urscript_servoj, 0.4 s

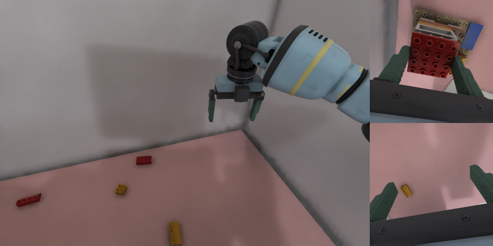R joints 113 23 -78 72 -93 102 -132, 588 -153 314, 0 0 -100, 0 -100 0, 110. L joints 98 83 -97 54 101 -73 -16, 356 753 134, 1 0 -100, 26 -97 1, 63. Torso joints 450. Base. Camera 174 -3 635, 77 -3 -63, -3 -100 0
servoj([1.9683, 0.4093, -1.3656, 1.2534, -1.6148, 1.7850, -2.2991]) # right
rq_move(0) # right
servoj([1.7132, 1.4527, -1.6914, 0.9476, 1.7662, -1.2688, -0.2737]) # left
rq_move(109) # left
set_torso([0.450])
set_base([0.000, 0.000, 0.0000])

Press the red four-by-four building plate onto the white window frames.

servoj([1.6914, 1.4383, -1.6977, 0.9349, 1.7770, -1.2531, -0.2750]) # left
rq_move(132) # left
